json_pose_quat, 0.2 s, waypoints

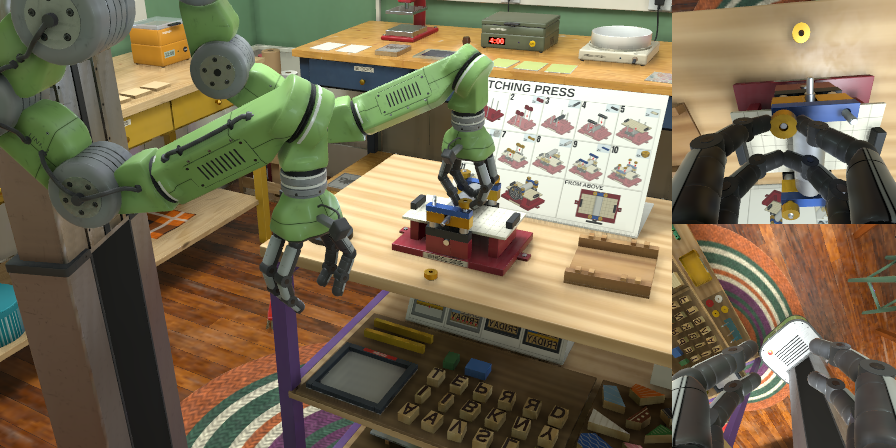R 342 -192 196, 0 0 -100, -65 -76 0, 48, tips 18 -32 146, 18 32 147, -18 32 146, -18 -32 147. L 526 289 138, 5 10 -99, -92 40 0, 18, tips 19 16 146, 18 -17 146, -18 -5 142, -18 5 142. Base. Camera 594 -1029 715, -22 87 -43, 97 23 -4
{"right": {"position": [0.342, -0.192, 0.196], "rotation": [0.001, 0.938, -0.348, 0.001], "gripper": 0.048, "thumb": [0.018, -0.032, 0.146], "index": [0.018, 0.032, 0.147], "middle": [-0.018, 0.032, 0.146], "ring": [-0.018, -0.032, 0.147]}, "left": {"position": [0.526, 0.289, 0.138], "rotation": [0.048, -0.546, 0.835, 0.031], "gripper": 0.018, "thumb": [0.019, 0.016, 0.146], "index": [0.018, -0.017, 0.146], "middle": [-0.018, -0.005, 0.142], "ring": [-0.018, 0.005, 0.142]}, "base": [0.000, 0.000, 0.000]}

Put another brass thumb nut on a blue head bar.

{"right": {"rotation": [0.000, 0.936, -0.352, 0.002], "gripper": 0.047}, "left": {"position": [0.533, 0.285, 0.136], "rotation": [0.055, -0.324, 0.944, 0.019], "gripper": 0.003, "thumb": [0.019, -0.007, 0.136], "index": [0.018, 0.015, 0.129], "middle": [-0.018, 0.015, 0.131], "ring": [-0.018, -0.014, 0.132]}}
